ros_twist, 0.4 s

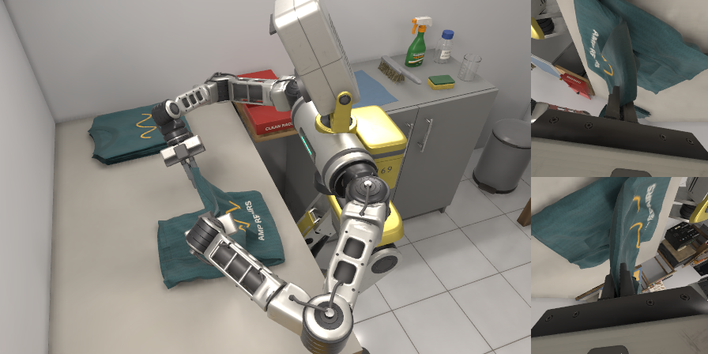R 392 -82 951, -24 63 -74, -96 -4 28, 5. L 369 84 942, -17 -68 -71, 96 4 -27, 3. Base. Camera 420 778 1748, -18 -71 -68, -97 25 -1

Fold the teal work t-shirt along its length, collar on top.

right_twist: {linear: {x: 0.013, y: 0.005, z: -0.002}, angular: {x: -0.01, y: 0.07, z: 0.00}}
right_gripper: {position: 0.006}
left_twist: {linear: {x: 0.006, y: 0.006, z: -0.007}, angular: {x: 0.00, y: 0.08, z: 0.00}}
left_gripper: {position: 0.000}
cmd_vel: {linear: {x: 0.000, y: 0.000}, angular: {z: 0.000}}
